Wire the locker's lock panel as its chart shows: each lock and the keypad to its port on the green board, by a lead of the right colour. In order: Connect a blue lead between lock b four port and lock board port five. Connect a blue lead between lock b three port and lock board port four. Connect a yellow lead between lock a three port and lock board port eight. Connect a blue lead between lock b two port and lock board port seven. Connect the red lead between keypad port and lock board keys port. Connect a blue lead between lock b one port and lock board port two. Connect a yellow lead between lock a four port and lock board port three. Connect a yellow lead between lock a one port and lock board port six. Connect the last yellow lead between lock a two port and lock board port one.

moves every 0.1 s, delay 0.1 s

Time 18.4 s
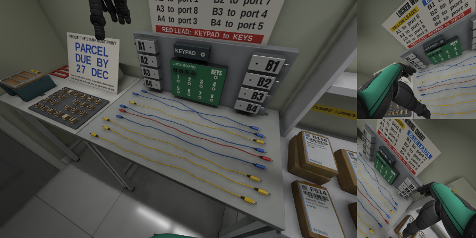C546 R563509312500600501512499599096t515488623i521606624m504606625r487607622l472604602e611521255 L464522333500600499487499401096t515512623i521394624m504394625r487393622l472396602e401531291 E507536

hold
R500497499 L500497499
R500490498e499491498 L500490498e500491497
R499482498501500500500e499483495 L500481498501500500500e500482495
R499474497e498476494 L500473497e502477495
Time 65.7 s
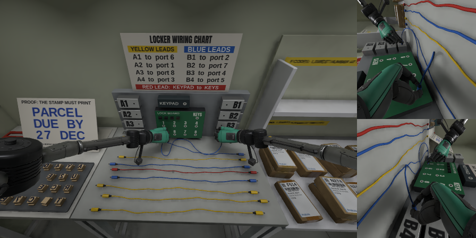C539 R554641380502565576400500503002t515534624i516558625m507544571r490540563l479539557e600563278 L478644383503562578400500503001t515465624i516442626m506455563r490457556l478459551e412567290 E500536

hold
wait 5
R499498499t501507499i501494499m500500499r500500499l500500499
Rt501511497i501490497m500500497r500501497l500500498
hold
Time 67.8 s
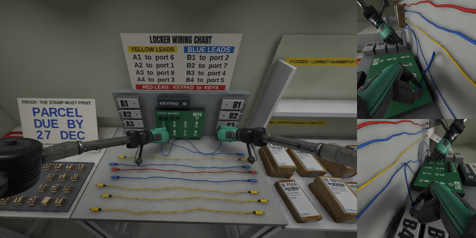C539 R554641383502565576400500503002t518534624i516557625m507545563r490543556l478542551e598563280 L478644383502562579400500503001t515465624i516442626m506455563r490457556l478459551e412567290 E500536

R500499497
R500499496
hold
hold
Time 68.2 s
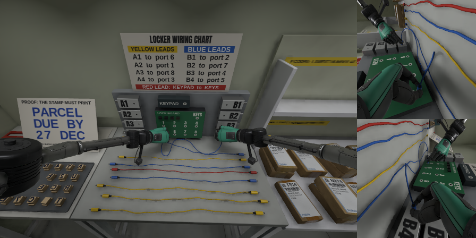C539 R554641381502564576400500503002t516534624i516557625m507545563r490543556l478542551e599562279 L478644383502562579400500503001t515465624i516443626m506455563r490457556l478459551e412567290 E500536

Rt499510497i501491497 Li502510497
Rt500504499i501496499 Lt502496499i501504499
Rt500499500i500501500 Lt500501500i500499500
Rt500499500
Rt500498500i500502500 Lt500502500i499499500
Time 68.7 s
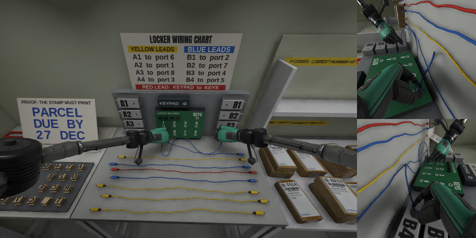C539 R554641381502564576400500503004t515533625i516559625m507545563r490543556l478542551e599562279 L478644383502562579400500503003t515466624i516441626m506455563r490457556l478459551e412567290 E500536

Rt500498500 Lt500502500i499498500
Rt500496500i499504500 Lt500504500i499496500
R500500500t500496500i499505500m500498503r500498503l501498502 Lt500503500
Ri499505500m500499504r500497504l500499503 Li500497500m500501505r500500503l500500503
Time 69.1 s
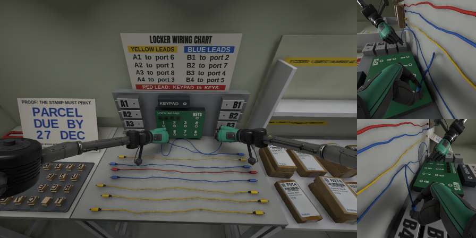C539 R554641381502564576400500503007t515531625i516560625m507545563r490543556l478542551e600562279 L478644383502562579400500503006t515469624i515439626m506455563r490457556l478459551e411567290 E500536

Rm500499508r500499505l501498506 Lm500501504r500501504l500501503
Rr500499503 Lm500501508r500502507l501502506
R500498496m499500503r500500502l500500503 L500499498r500501504
R500496492m499500502r500500502l500500502 L500497495m500499504r500499503l500500503
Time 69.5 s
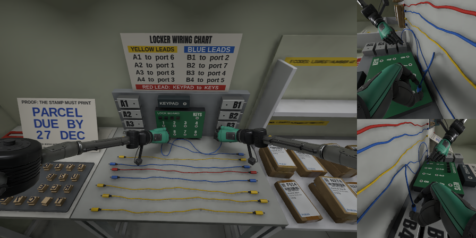C539 R554641381502564576400500503012t515528624i515566625m507543571r490540562l479539557e600562279 L478644383502562579400500503009t515470624i515436626m507457569r490459562l478460556e411567290 E500536

R500492483m500500502r500500502l500500502 L500495490m500500502r500500502l500500502
R499488474500501500500m500500502r500500502 L500492485m500500502r500500502l500500502
R498486471501507500500m500500502r500500502 L499489479
R497487473501514500500r500500502 L499485474m500500502r500501501
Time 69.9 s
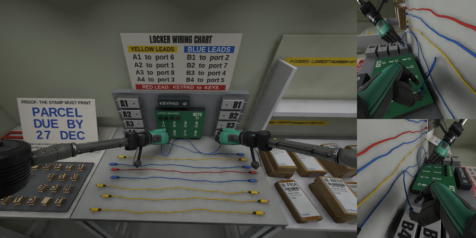C539 R554637373503564577400500504012t515528625i515566625m506543573r490540564l478539559e605559275 L478642378502562579400500503009t515471624i515436626m507457573r490459564l478461559e408566288 E500536

R496489475500519500500r500500502 L500482469500497500500r500501501
R496489476500520500500 L501480466500493499500
R497490477501520500500 L499480464500491499500r500500501
R498490478501520500500 L496479464500489499500
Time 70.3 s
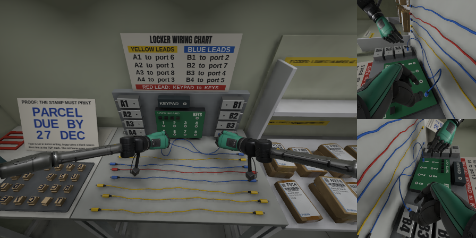C539 R553633363523564574405500530012t515528625i515566625m506543574r490540566l478540559e612558266 L478634365498562578400501497009t515471624i515436626m507457574r490460565l478461559e397566281 E500536

R501491480501520501500 L487483468500489499500
R504492482501520500500 L475490475500488499500
R510495486501520500500 L465497482500488500500
R513497490501521500500 L462501486500489499500
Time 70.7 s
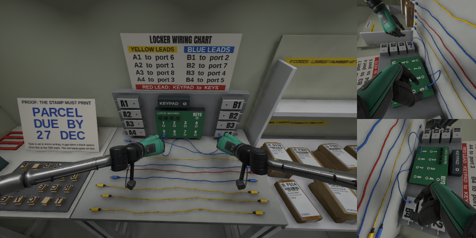C539 R554630356539563567415498552012t515528625i515566625m506543574r490540566l478540559e614561262 L472629354488562578401502483009t515471624i515436626m507457574r490459566l478461559e388569270 E500536

R518500492501521500500 L461502491500489499500
R520500495501520500500 L460502497500489499500
R523501496500520500500 L461502507500489500500e491493488
R524502497500520500500 L463502516500489500500e495494496
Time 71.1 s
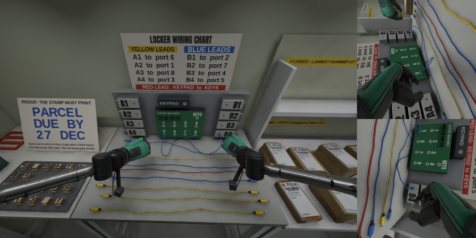C539 R563629352558563552435497576012t515528625i515566625m506543574r490540566l478540559e613563261 L454629351476562574406503466009t515471624i515436626m507457574r490459566l478461559e381568260 E500536

R523503498501520500500 L465501523500489499500
R521505499501520500500 L467502525500489499500
R518506502501521500500 L469503527500489499500
R515508505500521500500e485509516 L471506528500489499500
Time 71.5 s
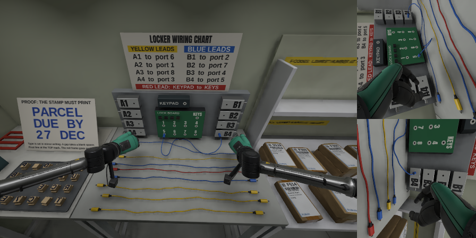C539 R572630350570563534459496591012t515528625i515566625m506543574r490540566l478540559e612566262 L439630359465563570412504452009t515471624i515436626m507457574r490459566l478461559e380566259 E500536

R511512509500520500500 L477513529500489499500
R507515514501520500500 L485522529500489500500
R503520516501520500500 L494528526500491500500
R501520518501520500500 L499528523500493500500
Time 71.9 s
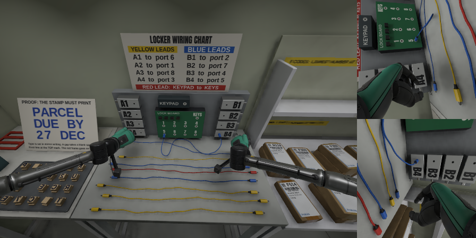C539 R577636353576563513487495599012t515528625i515566625m506543574r490540566l478540559e604571270 L430637371456563563421505439009t515471624i515436626m507457574r490459566l478461559e385571264 E500536

R500520518501516500500 L501524518
R500521517500512500500 L501521513
R500518514500506500500 L501514509501500500500
R500514511 L501509506
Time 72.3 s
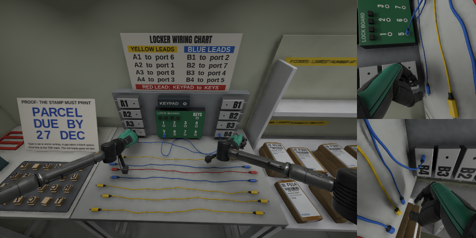C539 R577645359577563496509495599012t515528625i515566625m506543574r490540566l478540559e591578277 L430646378453564561423505436009t515471624i515436626m507457574r490459566l478461559e393578269 E500536

R500508506 L501504503
hold
hold
R500499500
hold
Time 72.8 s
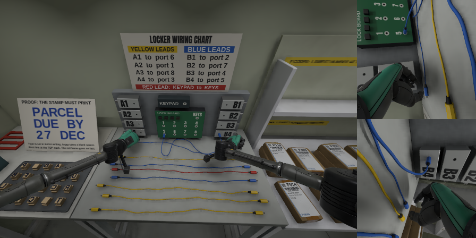C539 R577648361577563497509495599012t515528625i515566625m506543574r490540566l478540559e587580279 L430648379453563562424505436009t515471624i515436626m507457574r490459566l478461559e395580270 E500536

hold
hold
R500500501
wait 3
R500501500 L499500501
R500504500 L497502503500501500500
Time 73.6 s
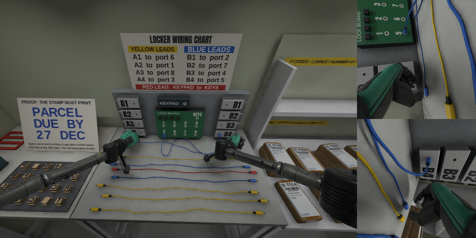C539 R577648362577563497509495599012t515528625i515566625m506543574r490540566l478540559e587580279 L430648379453563562423505436009t515471624i515436626m507457574r490459566l478461559e395580270 E500536

R500508500 L495506506500502500500
R500510500 L494510508499503500500
R500511500 L494512508
R500512500 L495513507500502500500
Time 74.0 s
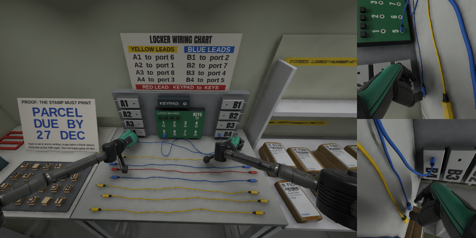C539 R577650362577563497509495599012t515528625i515566625m506543574r490540566l478540559e585581279 L429650381454563562422505438009t515471624i515436626m507457574r490459566l478461559e397580271 E500536

R500509499 L496510504
R500506499500499500500 L497507502
hold
R500502500 Lt501500500
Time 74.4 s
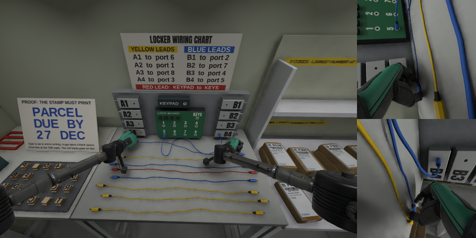C539 R577654362577563497508495600011t513528624i515566625m506543574r490540566l478540559e584582279 L427654384456563563421505439009t513470624i515436626m507457574r490459566l478461559e400583272 E500536

Rt503499500
L500501501
Rt504499500 Lt503500500
hold
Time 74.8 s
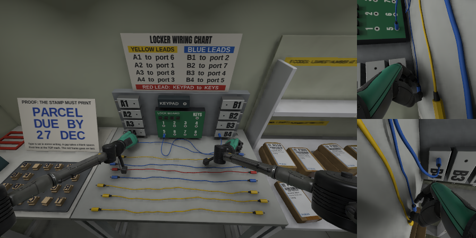C539 R577654362577563497508495600012t513528624i515566625m506543574r490540566l478540559e583583279 L427654384455563563421505439009t513470624i515436626m507457574r490459566l478461559e400583272 E500536

Rt503502501i500497500
Rt503504501i501495500 L500500498t504500501
Rt502504500 L500500494
R501501500t503506500i501495500 L499500486t504500501
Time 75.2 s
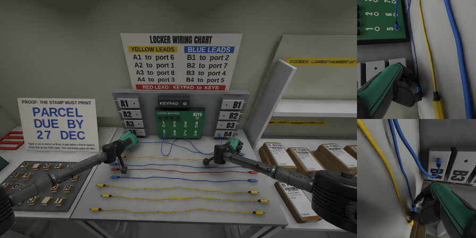C539 R577654362577563497508495600009t512529625i515563626m506543574r490540566l478540559e584583279 L427654383455563563421505439008t514470624i515436626m507457574r490459566l478461559e400583272 E500536

Rt502507500i500494500 L500500481500499500500e487498488
L500499481500496500500t504501500
Rt502506500i501493500 L501497487500492500500
Rt502503499i501496499 L501495494500488499500
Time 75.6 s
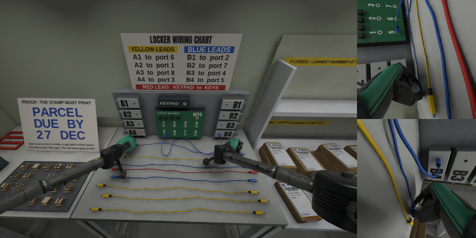C539 R577654362577563497508494600003t513534625i515560626m506543574r490540566l478540559e584582279 L427654377453563562423505436008t516469625i515436626m507457574r490459566l478461559e396582268 E500536

Rt502506498i501493498m500500499r500500498l501500499 L503494499500486499500t502501500
Rm500500497r500500497l501500498 L503493502500485500500t499501500
Rt502508499i501491498 L502494503500484501500t497500500
Rm500500497r500500497l500500498 L502494504500484500500
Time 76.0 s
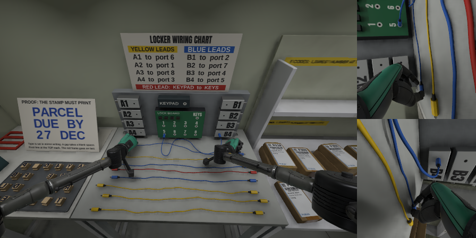C539 R577654362577563498508494600001t513535625i516559626m506543572r490540564l479540558e584582279 L427652375443564551437505423009t518471625i515436626m507457574r490459566l478461559e397584268 E500536

L501494504500484500500
Rt502507498m500501498r500501498l500500498 L501495505500484500500
L501496506500484501500
L501495507500484500500
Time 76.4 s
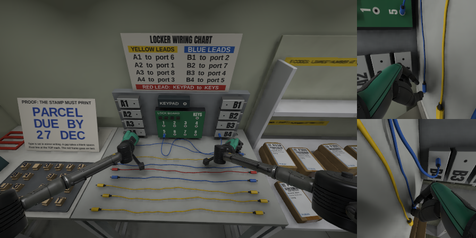C539 R577654362577563498508494600001t513535625i516558627m506544569r490541561l479540556e584582279 L427650377433564537456506410009t515470625i515436626m507457574r490459566l478461559e404587271 E500536

L500495506500484500500e521501515
L500496505500486500500
L500496505500488501500
L500498504500491501500
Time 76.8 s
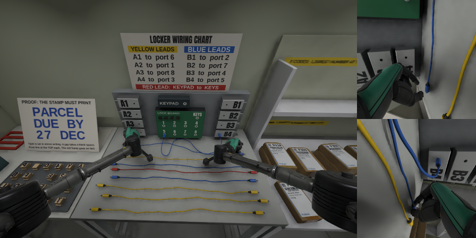C539 R577654362577563498508494600001t513535625i516558627m506544569r490541561l479540555e584582279 L427648378426564522475505403009t515470625i515436626m507457574r490459566l478461559e412588276 E500536

L501498503500494500500
hold
hold
L500500500
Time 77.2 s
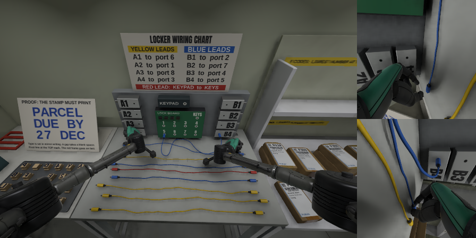C539 R577654362577563498508494600001t513535625i516558627m506544569r490541561l479540555e584582279 L427648379425564517482505402009t515470625i515436626m507457574r490459566l478461559e417588279 E500536

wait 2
L500501499500498500500
L500503499500496500500
L500506499500494500500
L500509499500492501500
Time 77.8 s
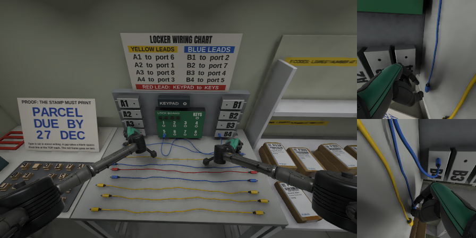C539 R577654362577563498508494600001t513535625i516558627m506544569r490541561l479540555e584582279 L427648379424564514486505401009t515470625i515436626m507457574r490459566l478461559e418588279 E500536

L500511499500491501500
L501512500500493500500
L500510500
L500508500500499500500
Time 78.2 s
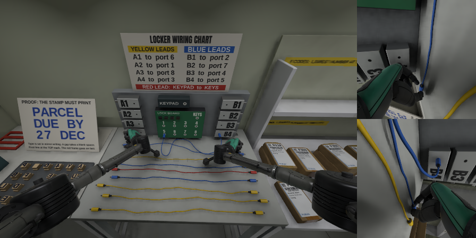C539 R577654362577563498508494600001t513535625i516558627m506544569r490541561l479540555e584582279 L426653378423563506496505400009t515470625i515436626m507457574r490459566l478461559e425589281 E500536

hold
hold
hold
Lt502495500i501507500
L500502500
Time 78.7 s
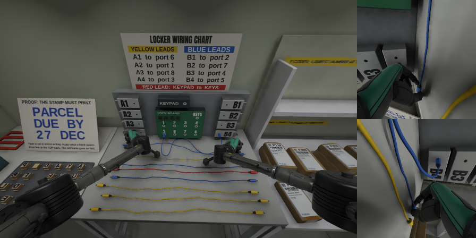C539 R577654362577563498508494600001t513535625i516558627m506544569r490541561l479540555e584582279 L426654378423563506497505400009t513470624i515436626m507457574r490459566l478461559e427589282 E500536

Lt502494500i501507500
Lt502494500i501508499
Li501509499
Lt502496499i501507498
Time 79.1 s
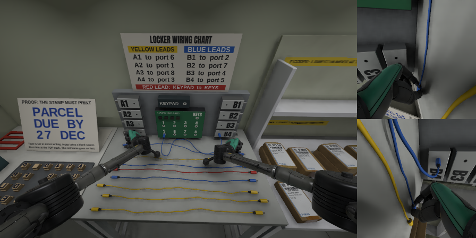C539 R577654362577563498508494600001t513535625i516558627m506544569r490541561l479540555e584582279 L426654378423563506497506400002t513466625i516441627m507457574r490459566l478461559e427589282 E500536

Lt502495498i501508497m500500498r500500498l501500498
L499502500i501507497m500500497r500500497
Li501505498m500500497l501500497
Li501504498m500500497r500500497
hold
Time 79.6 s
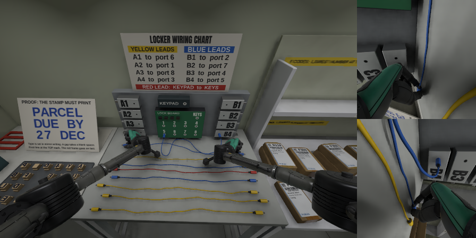C539 R577654362577563498508494600001t513535625i516558627m506544569r490541561l479540555e584582279 L426654378423563506497506400002t513468625i516445626m507457572r490460564l479461558e427589282 E500536

R501501499 L499501499
R500498498e503496501 L500498497i501504498m500500498r500499499l500499499
R500494496 L501494495
R499490493500496500500 L503486491500502500500
R498487491500492500500 L505479488500505500500
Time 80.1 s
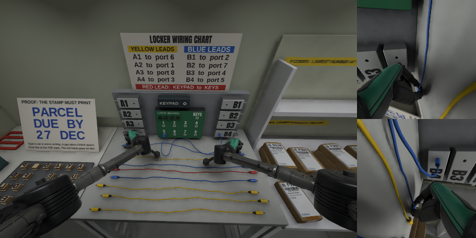C539 R577653361577563498508495600001t514535625i516558627m506544569r490541561l479540555e585581279 L426654377423563506497505400002t514468625i516445626m507457569r490459561l479460555e425589281 E500536

R496485489500488500500 L510475483500510501500
R495483488500485500500 L517475481500515501500
R494483488500483499500 L525479481500517501500
R493483488500483499500 L532484484499518501500e480495491
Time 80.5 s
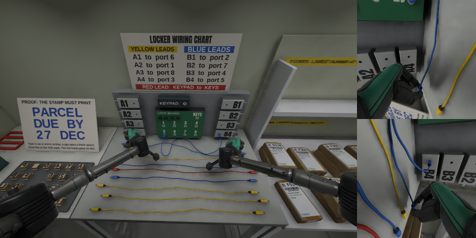C539 R576648358577563507495494600001t514535625i516558627m506544569r490541561l479540555e594578275 L430646372424563514487505401002t514469625i517446626m507457568r490459561l479460555e413590275 E500536

R491484489499483499500 L537489486499518501500e488496495
R491484490499483499500 L538490487499518501500e492497497
R490485491499483500500 L539492487500518501500e495499497
R489485492500483500500 L539491488500518501500
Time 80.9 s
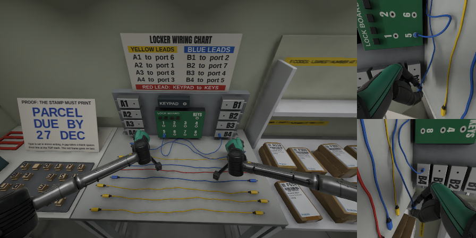C539 R572640354573562528468495595001t514535625i516558627m506544569r490541561l479540555e604572269 L445639366430562534459504409002t514469625i517446626m507457568r490459561l479460555e407588272 E500536

R488484493500482500500 L539491488500518501500
R488484493500482499500 L539491488499518500500
R488485493500483499500 L538492488499518500500
R487485494499483499500 L538491488500518501500
